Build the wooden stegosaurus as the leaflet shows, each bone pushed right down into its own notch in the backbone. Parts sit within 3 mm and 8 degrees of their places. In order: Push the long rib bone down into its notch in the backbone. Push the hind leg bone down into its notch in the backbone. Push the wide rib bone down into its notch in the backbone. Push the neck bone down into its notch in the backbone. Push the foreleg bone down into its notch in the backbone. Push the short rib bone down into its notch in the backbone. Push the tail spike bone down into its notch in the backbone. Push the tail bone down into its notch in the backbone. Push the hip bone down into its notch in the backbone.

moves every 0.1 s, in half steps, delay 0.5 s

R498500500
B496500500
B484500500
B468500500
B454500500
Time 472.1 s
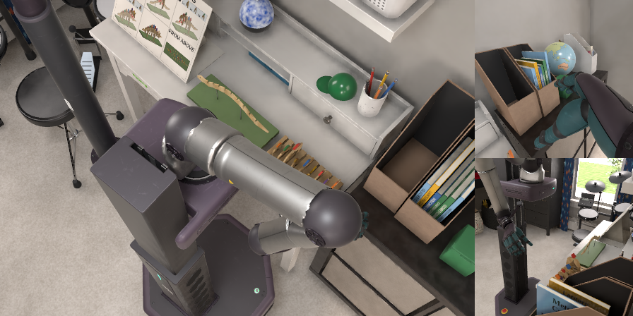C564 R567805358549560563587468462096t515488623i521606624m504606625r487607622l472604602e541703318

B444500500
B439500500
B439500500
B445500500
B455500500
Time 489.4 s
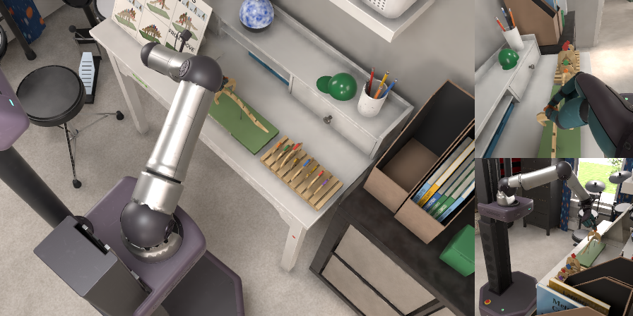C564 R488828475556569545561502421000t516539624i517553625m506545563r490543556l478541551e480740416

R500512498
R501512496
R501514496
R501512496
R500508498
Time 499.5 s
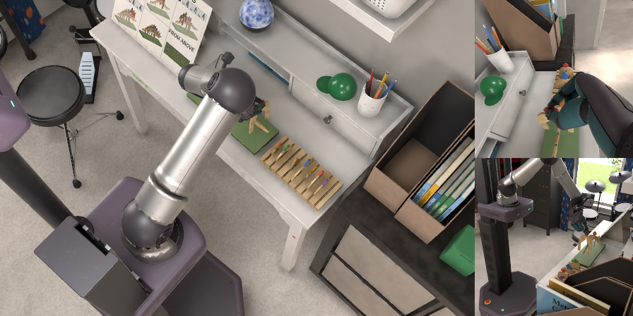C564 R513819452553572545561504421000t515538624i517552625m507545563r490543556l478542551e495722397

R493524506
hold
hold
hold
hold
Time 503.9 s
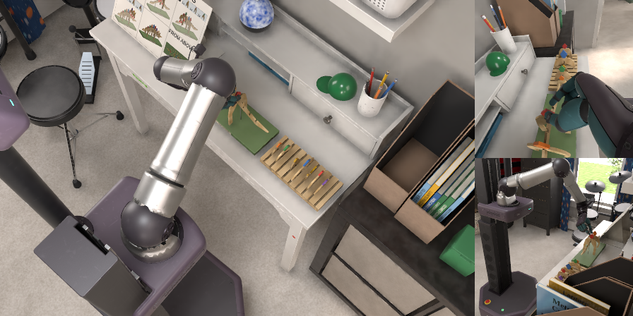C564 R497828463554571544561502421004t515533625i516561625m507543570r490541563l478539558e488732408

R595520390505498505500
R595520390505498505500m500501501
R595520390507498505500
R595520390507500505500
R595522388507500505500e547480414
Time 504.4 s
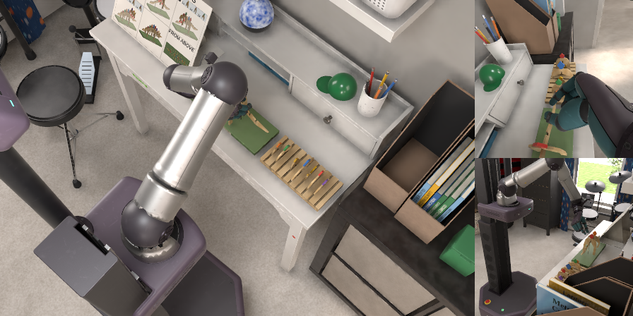C564 R509825448553571546561505421004t515533625i516561625m506543573r490541566l479539559e498723396

R595520390505500505500e545484413
R590524395505498505500
R585526409
R570534432
R549540463
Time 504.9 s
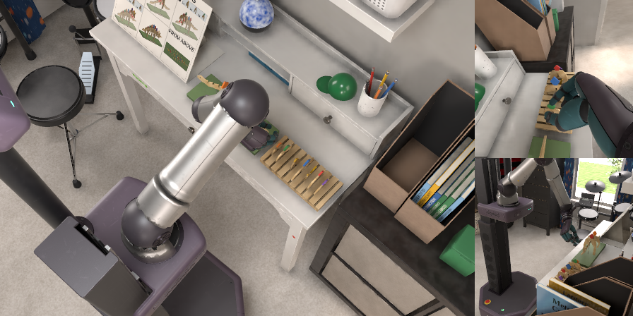C564 R528830426550571550562511422004t515533625i516561625m506544574r490540566l479539559e507717380

R528538486
R512524498
R504510499
hold
hold
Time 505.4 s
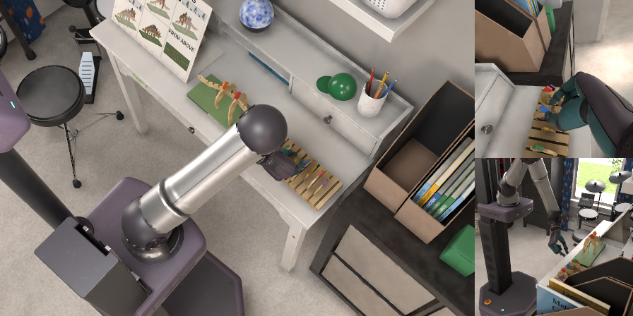C564 R546835408548571552562515423004t515533625i516561625m506544574r490540566l479539559e515718367

hold
hold
R498498500
hold
hold
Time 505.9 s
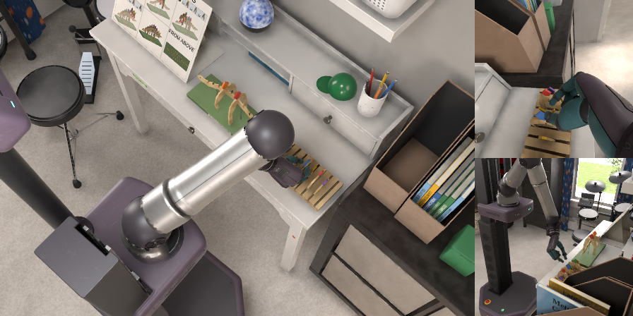C564 R548839407548571552562515423004t515533625i516561625m506544574r490540566l479539559e517721368

hold
R506512509
R512524516500500502500
R515534523
R515534523
R514528519
R511522514502500500500
hold
R503506504
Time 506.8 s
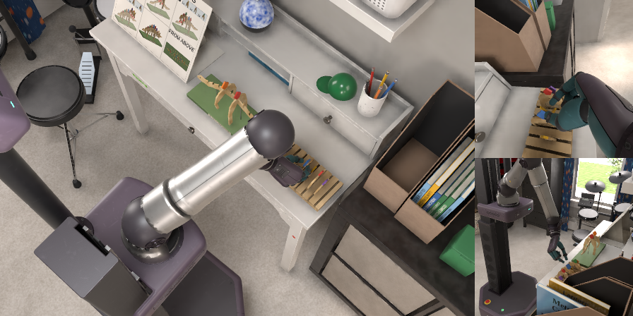C564 R549842409547571552562515423004t515533625i516561625m506544574r490540566l479539559e518724370

hold
hold
hold
Rt500506500i500495500
R498498498
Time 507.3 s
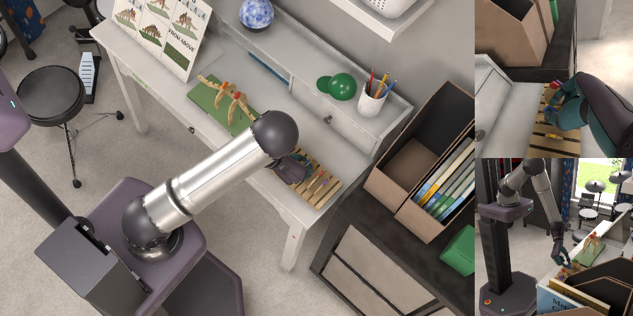C564 R552847413547571553562516423004t515533625i516561625m506544574r490540566l479539559e520728372

Rt500506500i500495500
Rt500504500i501495500
R500496498t500501499i501495500
R502486498t500504499i500496500
R503474495t501509497i501495497m500500499r500500499l500500499
R505454493t501514496i501491496m500500497r500500497l500500497
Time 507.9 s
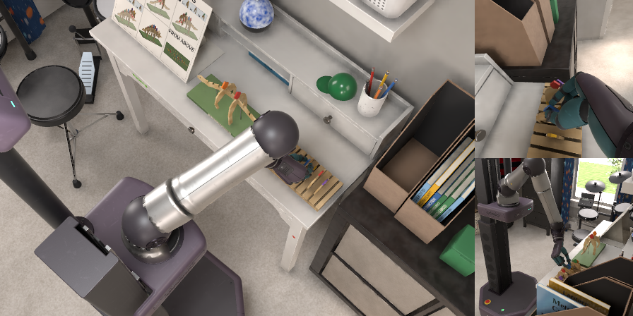C564 R552847413547571553562516423000t515537625i516557626m506544574r490540566l479539559e520729372

R505444493t501515495i502489495l501500497e482454473
R503454493t501512496m500500497r500500497e485464477
R501474496i502487495m500500497r500500497l501501497
Rm500500497
Ri502488495m500500497r500500497
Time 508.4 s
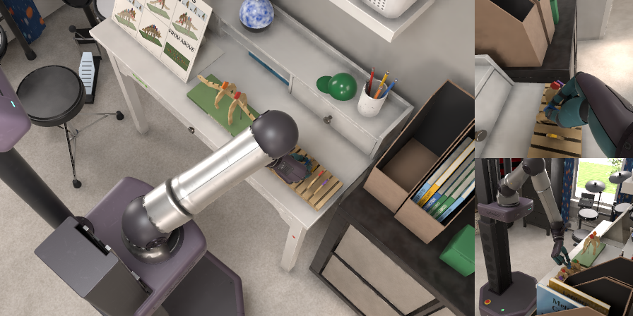C564 R552845413547571553562516423000t515539625i516555626m506544574r490540565l479539559e519725371

Rm500500497r500501497l500500498
hold
R495490503t502512496i502488496m500500497r500501497l500500498
R488476511
R467462529
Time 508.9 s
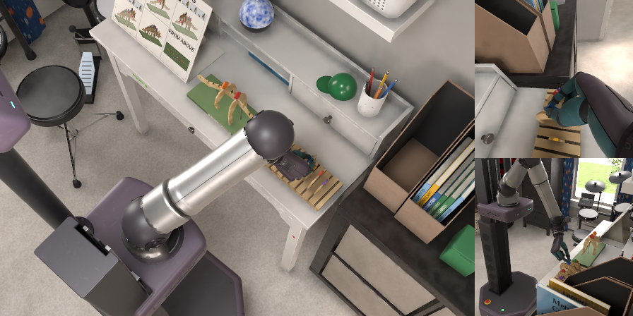C564 R553838412547571553562516423000t515540624i516555626m506544569r490540561l479540555e517721367

R444454553498500498500m500501498r499501499l500501499
R420448576497500496500
R408446587495500497500
R403444594495500495500e455490557
R401446594
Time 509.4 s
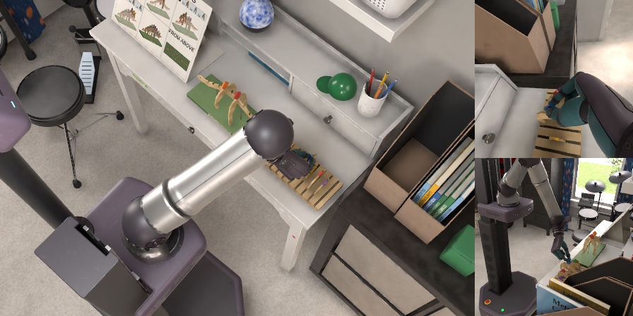C564 R552836413547571553562516423000t515540624i516555626m506544565r490541557l479540552e515718368

R399446595495500495500
R399446595495502495500
R399444595495500495500
R401444594495500495500
R401444594495500495500
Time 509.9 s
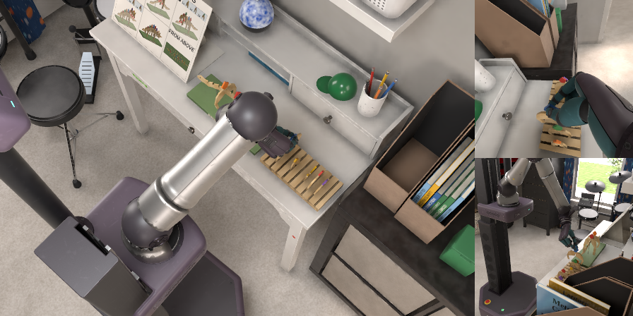C564 R536826429549571551563512423000t515540624i516555626m506545563r490542556l478541551e506715378

R401446592495500495500
R403454592e450526564
R408470587497500496500
R422500576497500496500
R437538558
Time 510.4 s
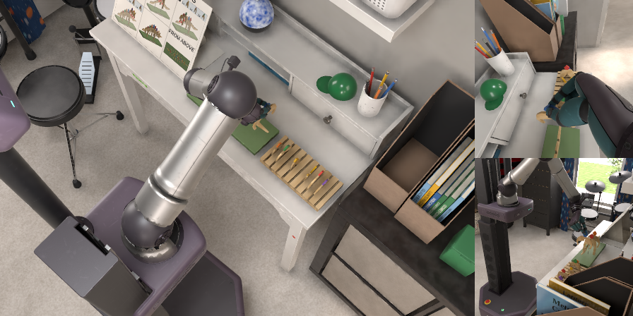C564 R516814449551571548563507422000t515540624i516555626m506545563r490542556l478541551e495715391

R457566540
R476580521
R489578508
R496566499
R497546496
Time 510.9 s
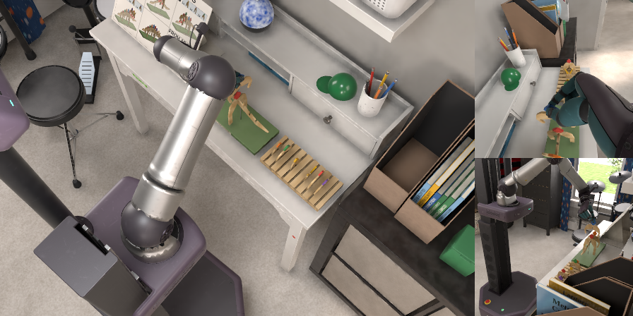C564 R498809467553571545562503422000t515540624i516555626m506545563r490542556l478541551e485723404

R499524496500500500500
hold
Rt503511496m500500499r500501499l500501499
hold
hold
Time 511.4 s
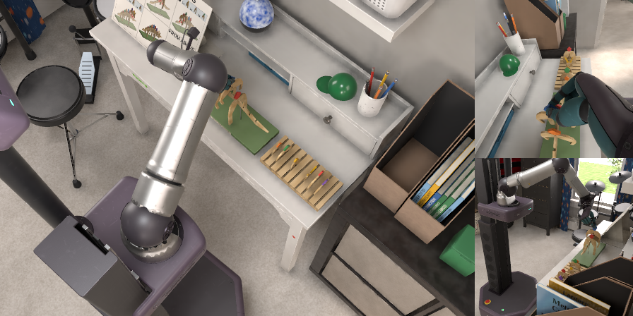C564 R493824471554571545563503422000t515540624i516555626m506545563r490542556l478541551e483733412

hold
hold
R501498496
hold
hold
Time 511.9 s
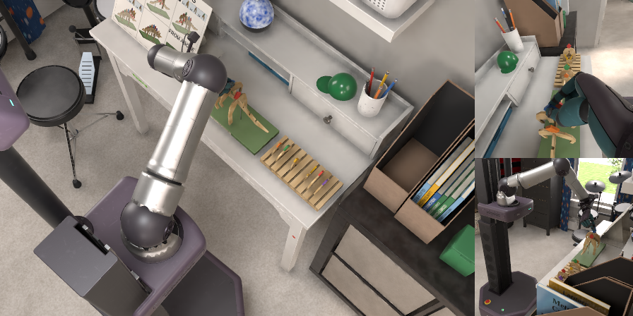C564 R493826471554571545563502422000t515540624i516555626m506545563r490543556l478542550e483734412

hold
R501506496500500498500
R501514496497500496500
R501518496
R500518498
R499516496
R499516496
R502514498
R502514498
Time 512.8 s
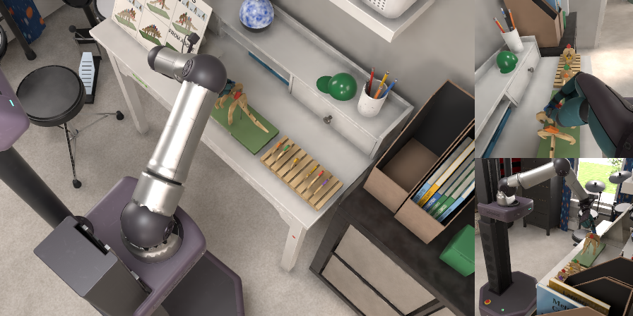C564 R493828471555571544562501422000t515540624i516555626m506545563r490543556l478542550e482736413

R502514498
R500512498
R500508498
hold
hold
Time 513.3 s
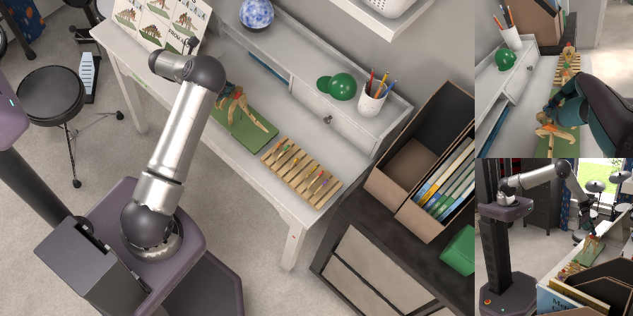C564 R493831471555571544563500422000t515540624i516555626m506545563r490543556l478542550e482738414

Rt501508498i501491497
Rt500503499i500497499
Rt500499500i500501500
Rt500497500i500503500
Rt500495500i499505500
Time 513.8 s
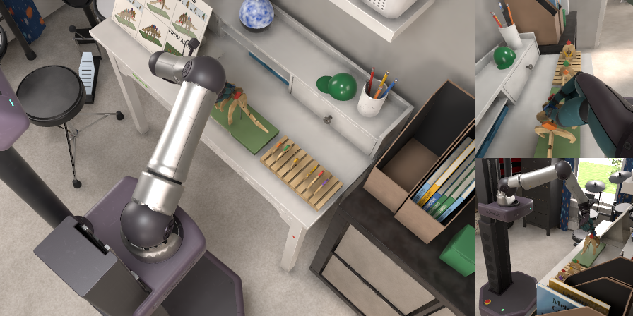C564 R493833471555571544563500422000t516540624i516555626m506545563r490543556l478542550e482739415

Rt500494500i499506500m500498504r500499504l501498504
Ri500504500m500499504r500499503l500499503
Rt500498500m500499507r500498507l501498506
R499496496m500500504r500499504l500499503
R493482487i500499500m500500502l501498503
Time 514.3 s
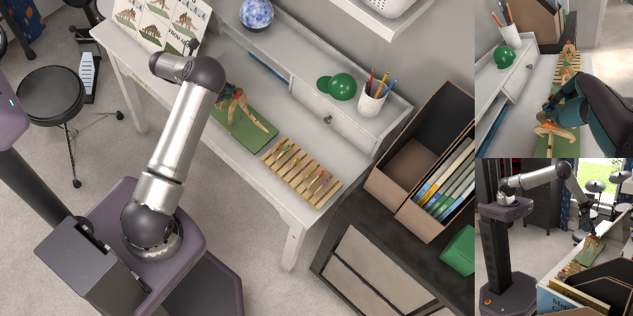C564 R493833471555571544563500422000t515537625i516557626m506545563r490543556l478542550e482739415

R488466480m500500502r500500502l501499503
R487448476m500500502r500500502
R491440477r500500502
R511452467m500500502r500500502
R533474452m500500502l500501501
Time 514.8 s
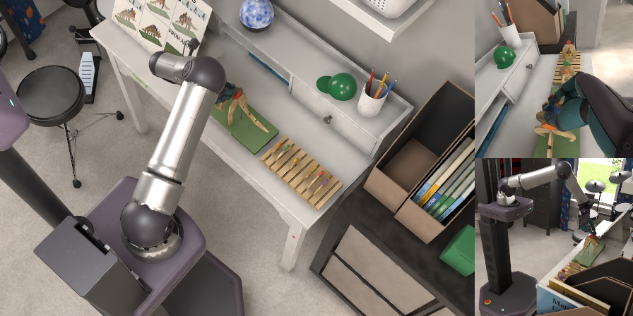C564 R493832471555571544563500422005t515533625i516562626m506544569r490541562l478539556e482739415

R559504428m500500502
R576526413m500500502r500500501e553484462
R585540400502500498500e559490461
R589544398
R588544396
